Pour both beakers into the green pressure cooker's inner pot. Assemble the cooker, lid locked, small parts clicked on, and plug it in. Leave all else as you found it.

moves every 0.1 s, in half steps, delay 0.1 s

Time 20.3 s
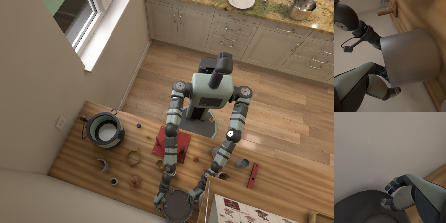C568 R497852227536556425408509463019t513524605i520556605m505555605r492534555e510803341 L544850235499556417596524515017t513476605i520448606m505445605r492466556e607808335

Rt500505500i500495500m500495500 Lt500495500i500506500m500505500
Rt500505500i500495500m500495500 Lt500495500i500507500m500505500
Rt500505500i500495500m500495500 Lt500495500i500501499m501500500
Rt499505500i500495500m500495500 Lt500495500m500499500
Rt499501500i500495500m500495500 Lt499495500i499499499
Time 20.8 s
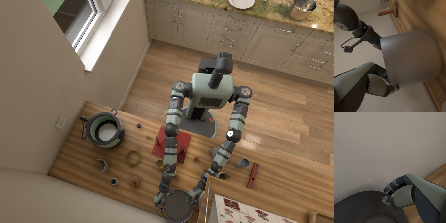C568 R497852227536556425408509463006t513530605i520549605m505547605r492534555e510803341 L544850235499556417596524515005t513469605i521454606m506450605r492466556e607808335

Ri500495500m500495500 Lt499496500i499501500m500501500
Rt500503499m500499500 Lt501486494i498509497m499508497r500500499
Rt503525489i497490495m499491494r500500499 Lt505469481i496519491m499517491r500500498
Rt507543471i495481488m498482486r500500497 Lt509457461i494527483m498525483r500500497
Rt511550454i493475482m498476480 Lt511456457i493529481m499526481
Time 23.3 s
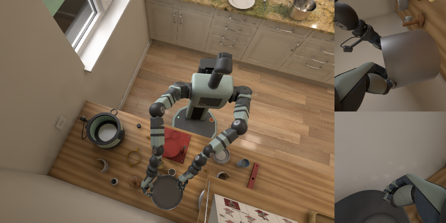C568 R479817247535556425407509464000t513534604i519543604m505543604r492536547e488766360 L526815255499557418596524515000t512461602i520454606m505452605r491465547e607778340

R489422517 L491424514
R491440514 L495440509e483492512
R494456511 L496458507
R498476506 L502480504
hold
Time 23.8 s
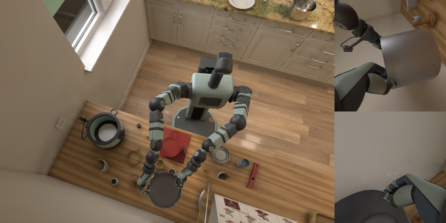C568 R476799250535556425407509464000t513534604i519543604m505543604r492536547e488760365 L523798258499557418596524516000t512462603i520455605m505452604r491464547e603771344

hold
L507496501
hold
Ri494477484r500501500
B499495495
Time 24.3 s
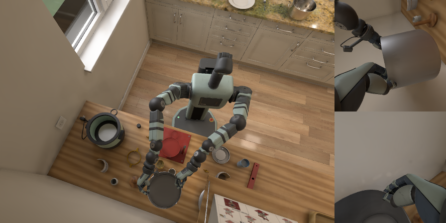C568 R476799250535556425407509464000t513534604i519543604m505543604r492536547e488759365 L523797258499557418596524516000t512462603i520455605m505452604r491464547e603771344

B498486485
B497475474
B495465463
B493456455
B491450447
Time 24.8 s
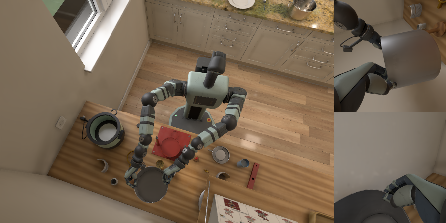C568 R452799261528556422404508472000t513534604i519543604m505543604r492536547e476759374 L499797265492557418597525508000t512462603i520455605m505452604r491464547e589771345

B490445442
Lt510459462i492531479m498526481 B490443439
B490442439
B490443440
Rt508547457i494478485 B490446442
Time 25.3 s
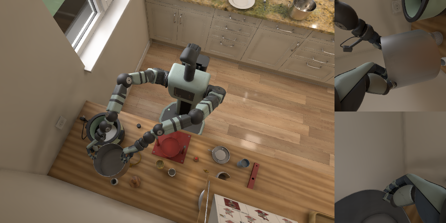C568 R390799301511556418401509492000t513534604i519543604m505543604r492536547e440759404 L437797295475557422596524487000t512462603i520455605m505452604r491464547e544771353

B491451447
B493457455
B494465464
B496475474
B498486484
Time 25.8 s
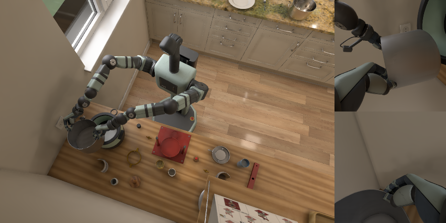C568 R352799338498556417401509508000t513534604i520543604m505543604r492536547e414759436 L397797325463557426593524472000t513462603i520455605m505452604r491464547e509771366

hold
hold
hold
hold
hold
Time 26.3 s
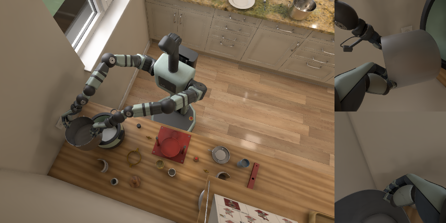C568 R348799343496556417401508510000t513534604i520543604m505543604r492536547e411759441 L393797329461557428592524470000t512462603i520455605m505452604r491464547e504771369

R501484508500500500500 L502484510
R509468508 L509470508
R526454516 L525456513
R537456531 L538458526
R547474547 L548474542
